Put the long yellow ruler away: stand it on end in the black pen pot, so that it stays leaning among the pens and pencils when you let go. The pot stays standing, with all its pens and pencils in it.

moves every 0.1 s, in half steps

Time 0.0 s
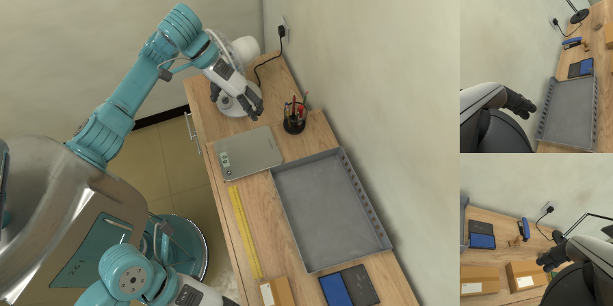C564 R469663249500600500587500451096t515488623i521606624m504606625e403618202 L482651353500600500413500549096t515512623i521394624m504394625e428653405

hold
Lm500502500
Li498500500m500519499
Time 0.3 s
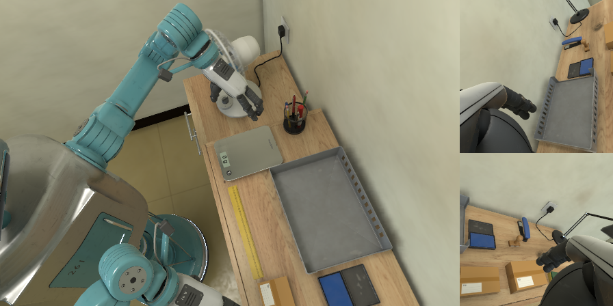C564 R469663249500600500587500451096t515488623i521606624m504606625e403618202 L482651353500600500413500549096t515512623i521394624m504396625e428653405

Li496500500m500544485
Li495500500m501554462
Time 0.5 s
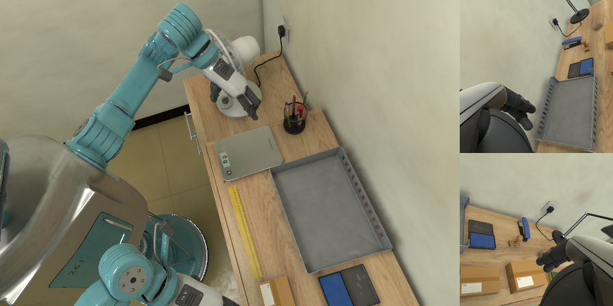C564 R469663249500600500587500451096t515488623i521606624m504606625e403618202 L482651353500600500413500549085t515512623i518395624m504429616e428653405

Lm502540457
Li498500500m502516470
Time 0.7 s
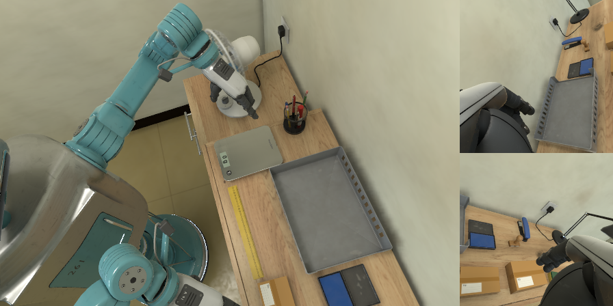C564 R469663249500600500587500451096t515488623i521606624m504606625e403618202 L482651353500600500413500549072t515512623i516396624m505455585e428653405

Lm501504488
Lm500501494
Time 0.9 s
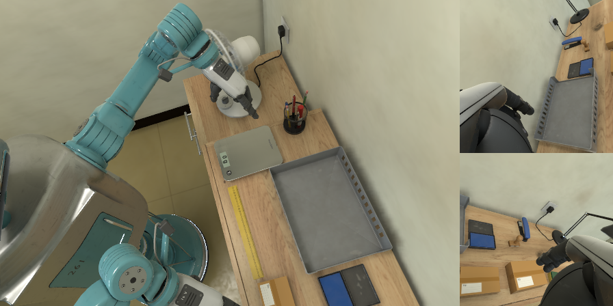C564 R469663249500600500587500451096t515488623i521606624m504606625e403618202 L482651353500600500413500549072t515512623i516395624m506456579e428653405

Li500501500m500500495
L503510497497500497500t500494501i500506501
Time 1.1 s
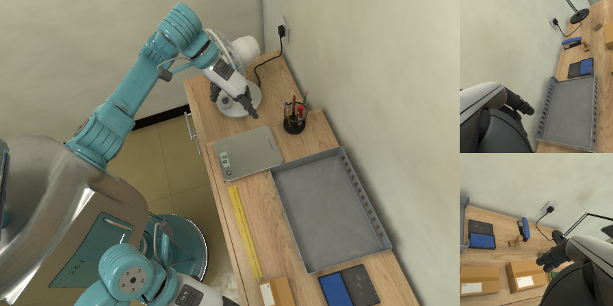C564 R469663249500600500587500451096t515488623i521606624m504606625e403618202 L482651353500600500413500549071t515512623i516396624m506456575e428653405

L507528496489500493500t500489501i500511501
L512548492481498487500t500488501i500514498
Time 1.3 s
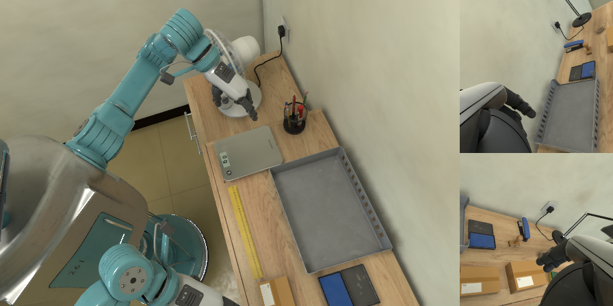C564 R469663249500600500587500451096t515488623i521606624m504606625e403618202 L484655352503600495413505549059t515504624i516404625m506456574e426655406

L514566487476498485500t500489499i499514492
L518580479473496482500t500489493i500513484e432570506
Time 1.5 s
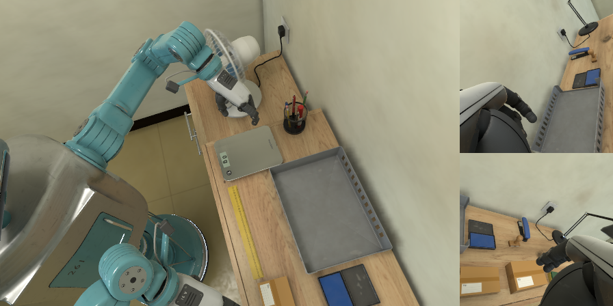C564 R469663249500600500587500451096t515488623i521606624m504606625e403618202 L485662350509599486413514547046t515497624i515415619m506456574e420660407

L522592471470496481500t500487485i501510486e430578498
L524598464470494481500t500490484i500503492
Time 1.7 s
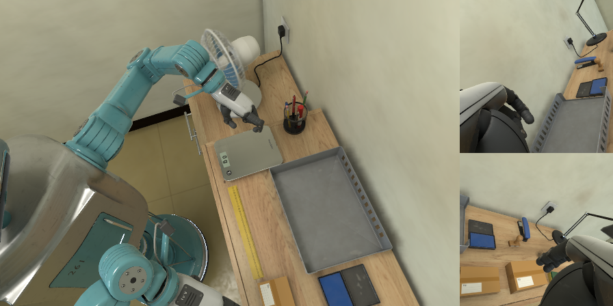C564 R469663249500600500587500451096t515488623i521606624m504606625e403618202 L488672347516596476413525543033t516487614i516422609m506456574e413668407

L522600459471492482500t500497491i500501497
L519596449475490487500t500500498i500500499
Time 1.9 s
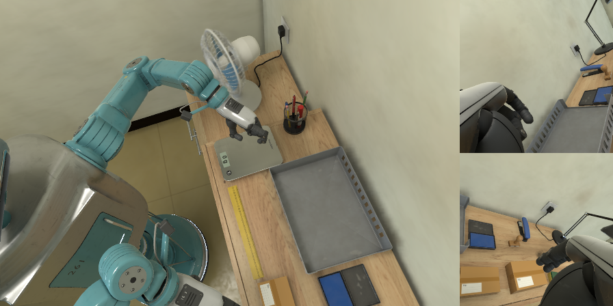C564 R469663249500600500587500451096t515488623i521606624m504606625e403618202 L491682342522592467414534537031t516485608i516422608m506456574e406675406

L518592441478488492500t500497500i501504498m500500499
L516588434485484499500t500498498i500501500m500501500
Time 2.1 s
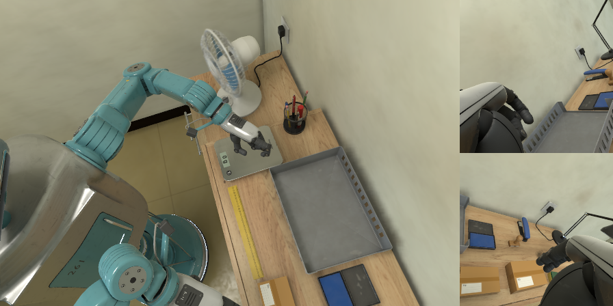C564 R469663249500600500587500451096t515488623i521606624m504606625e403618202 L492692335525589462413538531029t516484609i516424607m506456574e404679404

L513584426491482503500t500497499i500503500
L508576417497480509500t500500499i499499501m500500501
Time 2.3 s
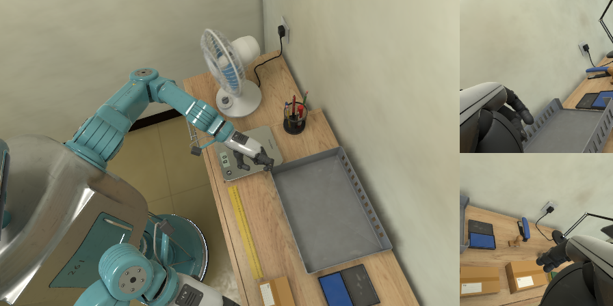C564 R469663249500600500587500451096t515488623i521606624m504606625e403618202 L493701327526588461410537524027t516483607i516425607m506457574e407683402

L503570410503478516500i500499500
L499560410509476520500i500498500e598542446
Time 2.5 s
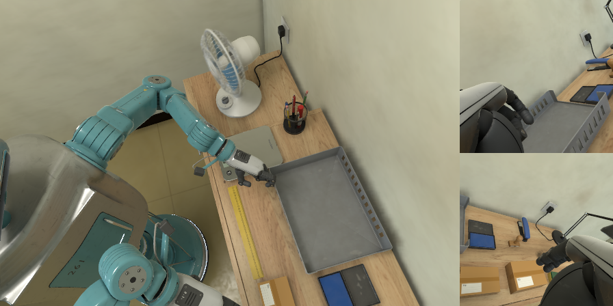C564 R469663249500600500587500451096t515488623i521606624m504606625e403618202 L493708318523591465406531517028t516483607i516423607m506456575e415688398

L495552415514474523500e603544429
L491546423517474524500e595550411
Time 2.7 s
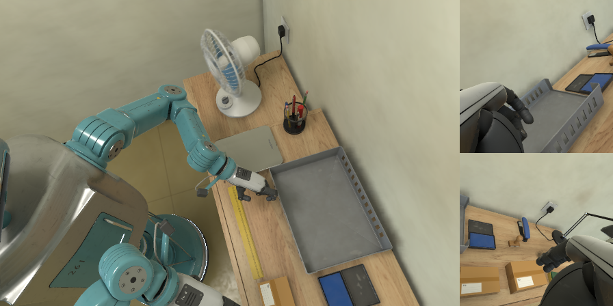C564 R469663249500600500587500451096t515488623i521606624m504606625e403618202 L493713309519594472403522509029t516484607i516423607m506456575e425693391

L490544427518476523500
L487544430518476523500
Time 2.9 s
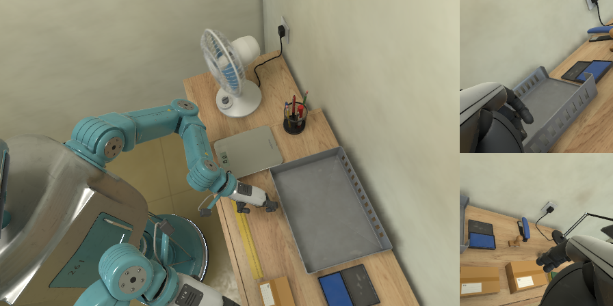C564 R469663249500600500587500451096t515488623i521606624m504606625e403618202 L491718302513597480401514501029t516484607i516423607m506456575e434699380

L482544434520474521500
L479548437520474521500
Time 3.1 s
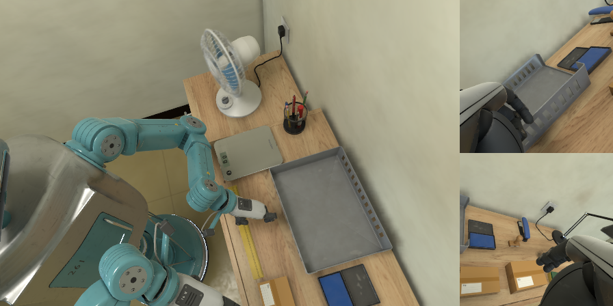C564 R469663249500600500587500451096t515488623i521606624m504606625e403618202 L489723296508599488401507492029t516484607i516423607m506456575e439704367

L476556443519472519500
L475562451515472514500
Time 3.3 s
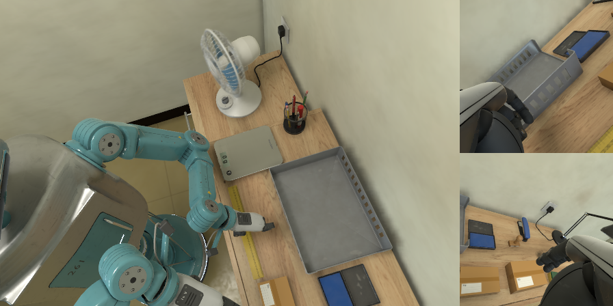C564 R469663249500600500587500451096t515488623i521606624m504606625e403618202 L486729290502600495402501481029t516484607i516423607m506456575e440708355

L476564462511474509500
L481558475506480506500
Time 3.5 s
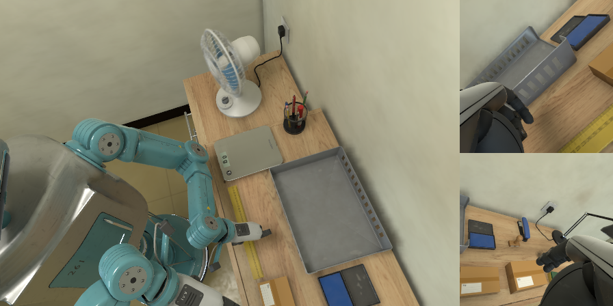C564 R469663249500600500587500451096t515488623i521606624m504606625e403618202 L484736287500600499404499473029t516484607i516423607m506456575e439711347

L487548486503486503500
L492530494501492502500
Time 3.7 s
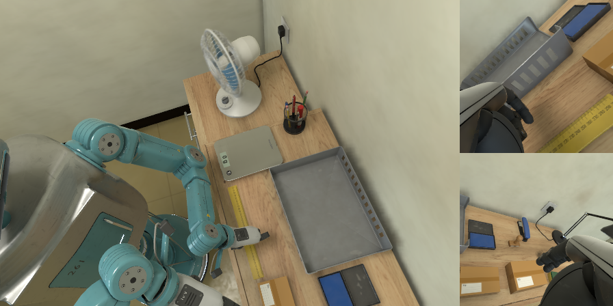C564 R469663249500600500587500451096t515488623i521606624m504606625e403618202 L483740286499600499405498468029t516484607i516423607m506456575e437713344

L495514497
hold
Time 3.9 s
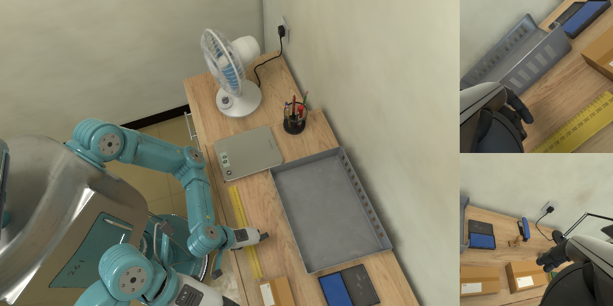C564 R469663249500600500587500451096t515488623i521606624m504606625e403618202 L482741285498600499405498468029t516484607i516423607m506456575e436713344

L500500500
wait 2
L500502500
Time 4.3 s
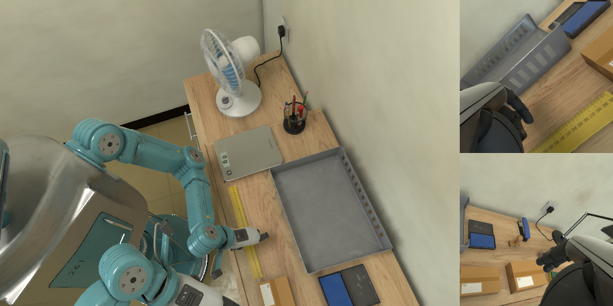C564 R469663249500600500587500451096t515488623i521606624m504606625e403618202 L482741285498600499405498468029t516484607i516423607m506456575e436713344

L496516501
L494530500e494502508
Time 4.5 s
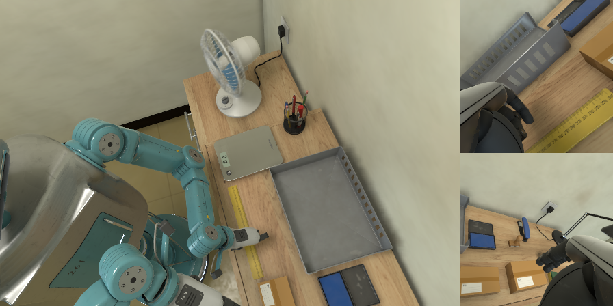C564 R469663249500600500587500451096t515488623i521606624m504606625e403618202 L482743286498600499405498468029t516484607i516423607m506456575e436714344

L496532499
L497528499
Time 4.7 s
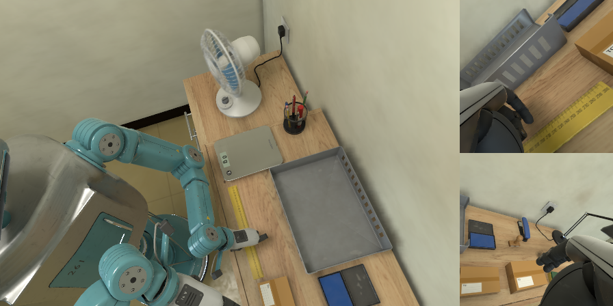C564 R469663249500600500587500451096t515488623i521606624m504606625e403618202 L481746286498600499405498468029t516484607i516423607m506456575e435714345

L500522500
L500516500
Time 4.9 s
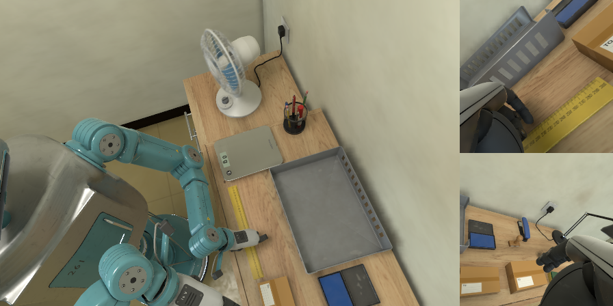C564 R469663249500600500587500451096t515488623i521606624m504606625e403618202 L481749285498600499405498468029t516484607i516423607m506456575e434714345

L500508500
hold
Lt501496499i500503500
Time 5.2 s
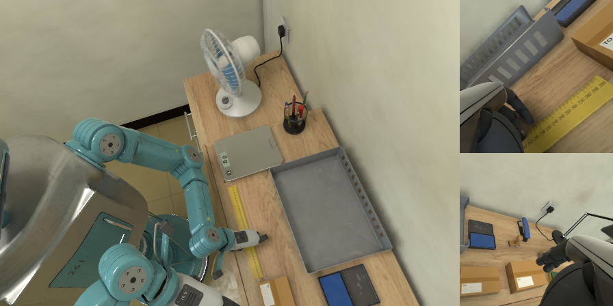C564 R469663249500600500587500451096t515488623i521606624m504606625e403618202 L481749286498600499405498468029t516484607i516423607m506456575e434714346

Lt502490499i501508500
Lt501487500i501512501
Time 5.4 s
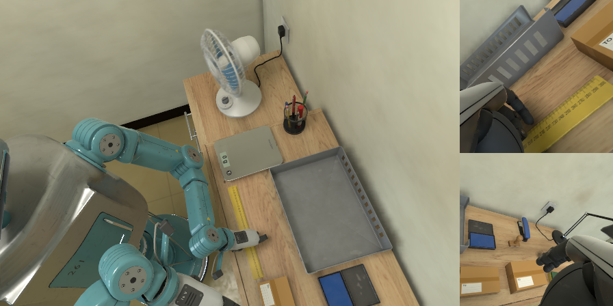C564 R469663249500600500587500451096t515488623i521606624m504606625e403618202 L481749285498600499405498468023t517479607i516426607m506456575e434714346

L500502500t501491500i501511501
Lt500496500i500502500
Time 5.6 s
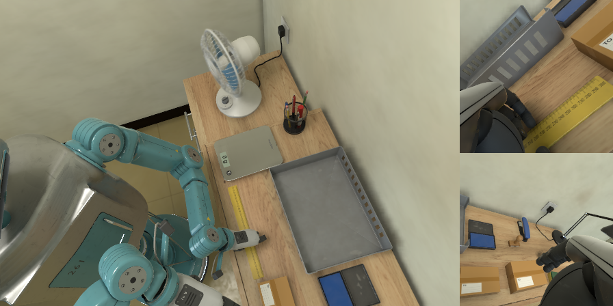C564 R469663249500600500587500451096t515488623i521606624m504606625e403618202 L481749285499600499405498468017t517475608i517431608m506456575e434714345

Lt500502498i501504498m500500499
Lt500498497i502508496m500500497
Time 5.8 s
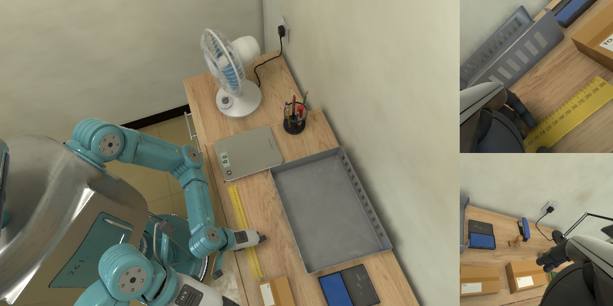C564 R469663249500600500587500451096t515488623i521606624m504606625e403618202 L481749285499600499405498468017t517475607i517431608m506456574e434714346

Lt500494496i502511495
L498500501t500492497i501509496m500500497
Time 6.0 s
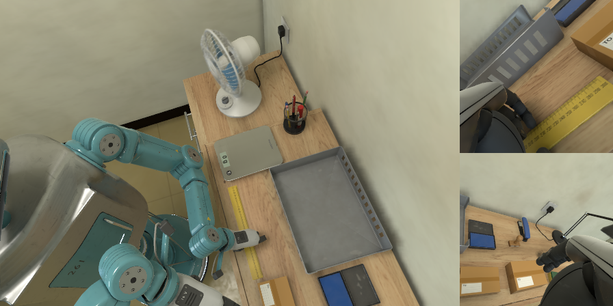C564 R469663249500600500587500451096t515488623i521606624m504606625e403618202 L481749286498600499405498468017t517477607i518432607m506456572e434715346

L500490500t500488496i502512496m500500497
L500480500m500500497
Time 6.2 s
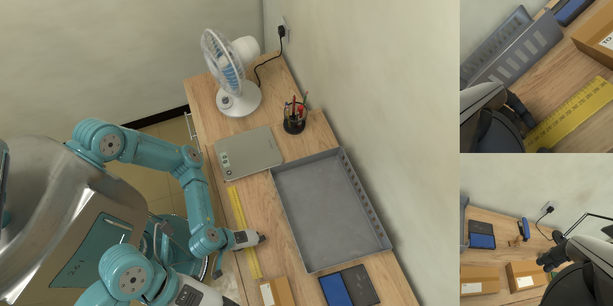C564 R469663249500600500587500451096t515488623i521606624m504606625e403618202 L481749286498600499405498468017t518476607i517432607m506456570e434714346

L500466500m500500497
L500456500m500500497
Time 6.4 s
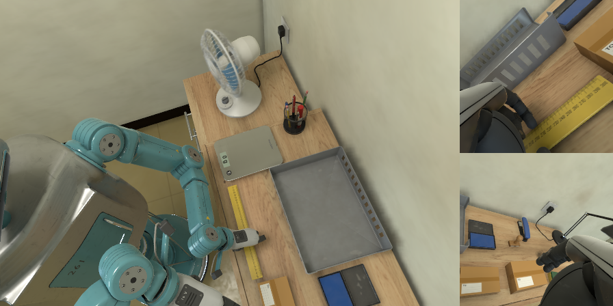C564 R469663249500600500587500451096t515488623i521606624m504606625e403618202 L481745286498600499405498468017t518476607i518432608m506456568e435714345

L500446500496500499500
L501440502493500498500m500500497
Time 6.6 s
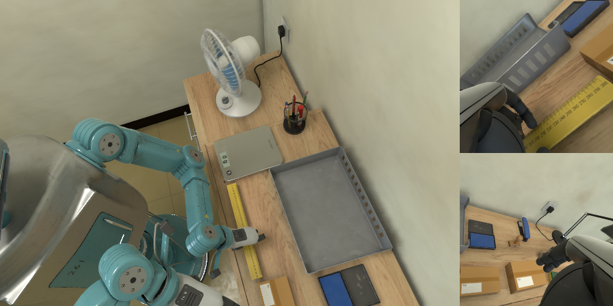C564 R469663249500600500587500451096t515488623i521606624m504606625e403618202 L481740285499600498405498468017t518476607i518432608m506456567e436713345

L501446502492500496500
L501456502492498496500i501513494m500500497
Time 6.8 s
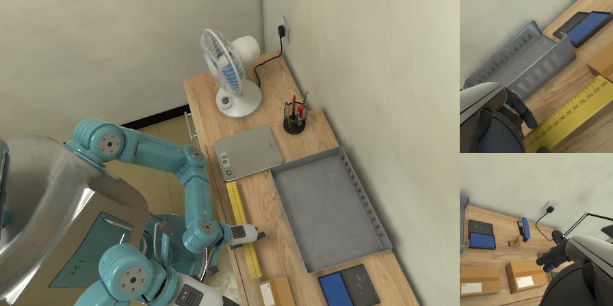C564 R469663249500600500587500451096t515488623i521606624m504606625e403618202 L481734286500600495405498468017t518476607i518432608m506456565e437713344

L500476500
L500492500
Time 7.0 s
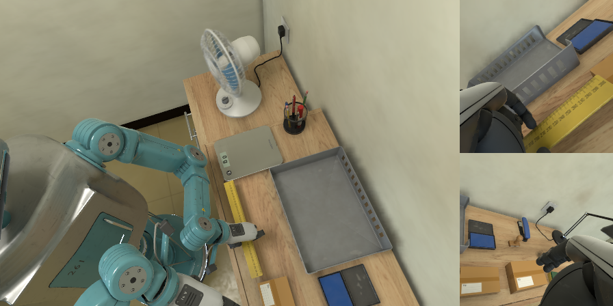C564 R469663249500600500587500451096t515488623i521606624m504606625e403618202 L481731286501600493405498467017t518476607i517432608m506456563e438713344

Lm500499499
L500500500
hold
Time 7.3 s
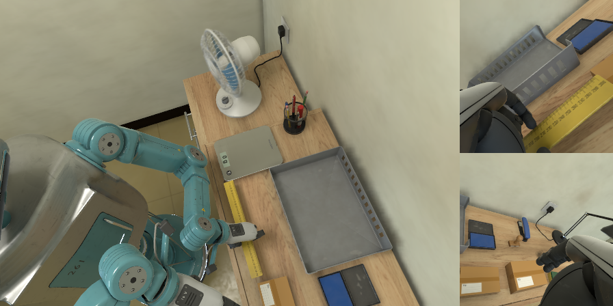C564 R469663249500600500587500451096t515488623i521606624m504606625e403618202 L481731286501600493406498467018t518476607i517432608m506455563e438713344

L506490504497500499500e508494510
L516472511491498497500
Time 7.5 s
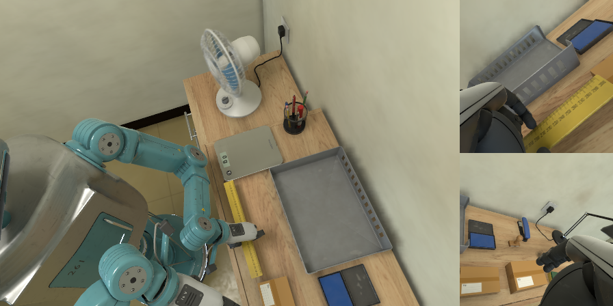C564 R469663249500600500587500451096t515488623i521606624m504606625e403618202 L482730286501600492405498467018t518476607i517432608m506455563e438712345

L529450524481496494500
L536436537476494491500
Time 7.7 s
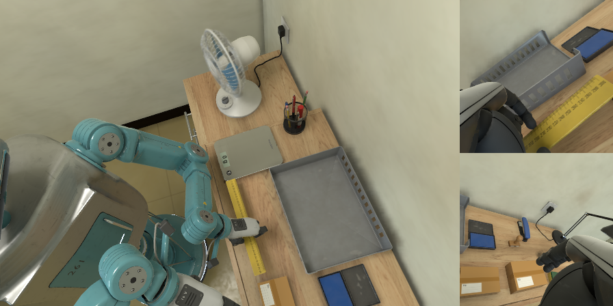C564 R469663249500600500587500451096t515488623i521606624m504606625e403618202 L485725288503599486406498466018t518476607i517432608m506455562e439711347

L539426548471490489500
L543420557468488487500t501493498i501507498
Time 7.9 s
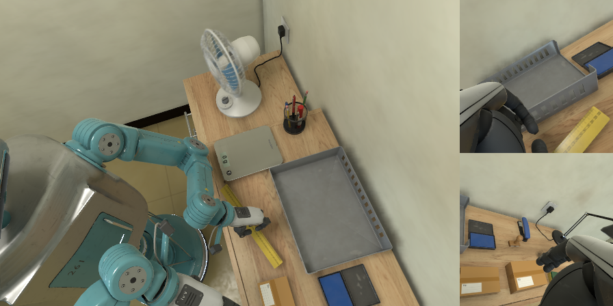C564 R469663249500600500587500451096t515488623i521606624m504606625e403618202 L489717292508597476407498463002t517466603i519444603m506455562e439710351

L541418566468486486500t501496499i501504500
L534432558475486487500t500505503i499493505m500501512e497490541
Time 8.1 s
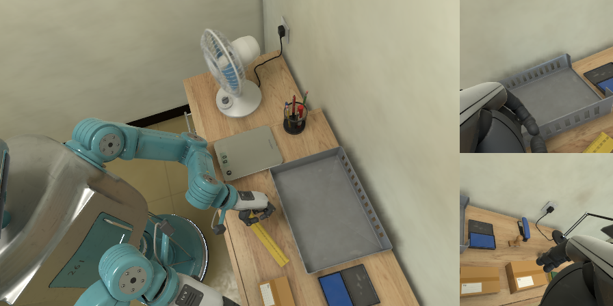C564 R469663249500600500587500451096t515488623i521606624m504606625e403618202 L494708298514593465409498459000t518463603i520446603m506455562e439709356

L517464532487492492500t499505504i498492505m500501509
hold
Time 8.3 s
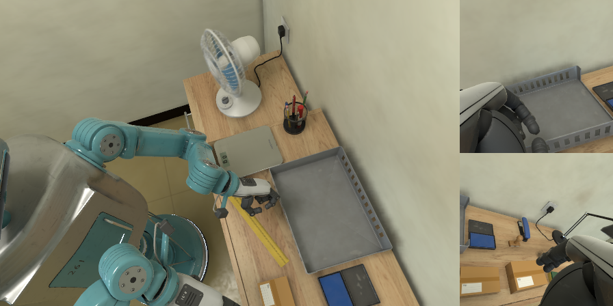C564 R469663249500600500587500451096t515488623i521606624m504606625e403618202 L496704302518590460410498456003t518467605i519440607m506457571e439708359

Lt500501501m500500502
L500504500t500503500i499496500m500500502
